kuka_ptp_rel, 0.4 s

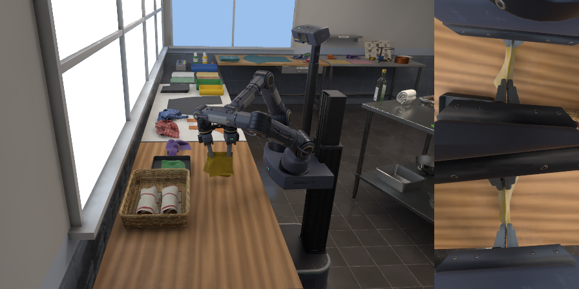R joints -56 54 -13 72 -4 68 46, 414 162 150, 1 0 -100, 4 -100 0, 3. L joints 20 51 56 76 -50 96 -138, 505 163 152, -21 -1 -98, -4 100 0, 3. Torso joints 489. Base. Camera 616 1813 905, -8 -92 -39, -100 8 2

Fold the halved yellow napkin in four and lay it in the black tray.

R: PTP_REL {A1 2.35, A2 -3.71, A3 2.26, A4 2.91, A5 -2.79, A6 0.18, A7 -11.46}
R: GRIP(1.6)
L: PTP_REL {A1 0.13, A2 -2.42, A3 -0.63, A4 0.38, A5 3.41, A6 -1.89, A7 10.44}
L: GRIP(3.1)
